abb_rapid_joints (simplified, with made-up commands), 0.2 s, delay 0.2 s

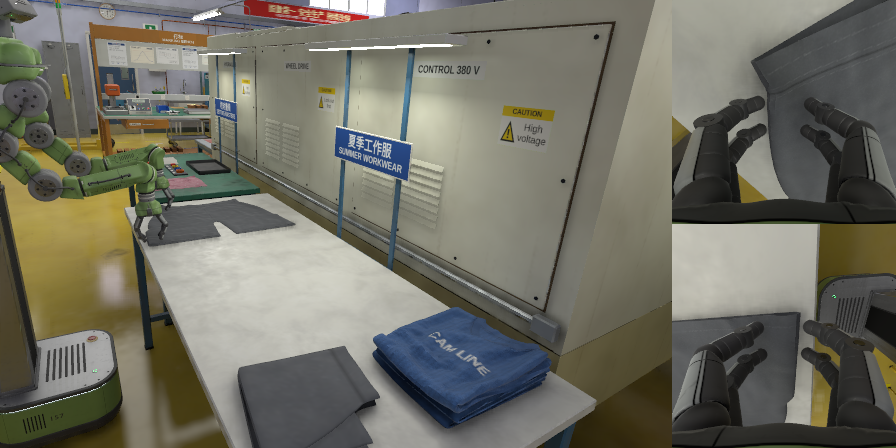R joints -3 -33 57 75 139 120 -35, 408 -180 34, 4 0 -100, -100 5 -4, 43, tips 18 -30 147, 18 29 147, -18 29 147, -18 -29 147. L joints 1 -3 34 71 138 124 -71, 505 203 34, 4 -2 -100, 89 -45 4, 43, tips 18 30 146, 18 -29 146, -18 -29 146, -18 29 146. Torso joints 766. Base. Camera 209 -1881 667, 49 81 -33, 86 -51 5
T_ROB_R: MoveAbsJ [-3.2,-32.8,56.7,75.4,139.1,119.8,-35.0], v10, fine, tool0;
T_ROB_R: g_MoveTo 43.0;
T_ROB_R: Set_thumb [18.4,-29.6,146.7];
T_ROB_R: Set_index [18.4,29.4,146.6];
T_ROB_R: Set_middle [-18.4,29.0,146.8];
T_ROB_R: Set_ring [-18.4,-29.3,146.6];
T_ROB_L: MoveAbsJ [1.4,-3.0,33.6,71.4,138.0,124.0,-71.3], v10, fine, tool0;
T_ROB_L: g_MoveTo 43.0;
T_ROB_L: Set_thumb [18.5,29.7,146.1];
T_ROB_L: Set_index [18.4,-29.3,146.4];
T_ROB_L: Set_middle [-18.4,-29.2,146.5];
T_ROB_L: Set_ring [-18.4,28.9,146.2];
Set_torso [766.0];
Set_base [0.0,0.0,0.0];

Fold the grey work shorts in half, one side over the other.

T_ROB_R: MoveAbsJ [-3.5,-32.3,55.6,75.2,139.8,118.4,-34.0], v30, fine, tool0;
T_ROB_R: g_MoveTo 43.2;
T_ROB_R: Set_thumb [18.4,-29.8,146.9];
T_ROB_R: Set_index [18.4,29.8,146.7];
T_ROB_R: Set_middle [-18.4,29.1,147.2];
T_ROB_R: Set_ring [-18.4,-29.7,147.1];
T_ROB_L: MoveAbsJ [1.4,-2.7,32.6,71.2,138.8,122.6,-70.4], v20, fine, tool0;
T_ROB_L: g_MoveTo 43.6;
T_ROB_L: Set_index [18.4,-29.7,146.5];
T_ROB_L: Set_middle [-18.4,-29.5,146.5];
T_ROB_L: Set_ring [-18.4,29.3,146.3];
Set_base [-0.1,0.1,0.0];
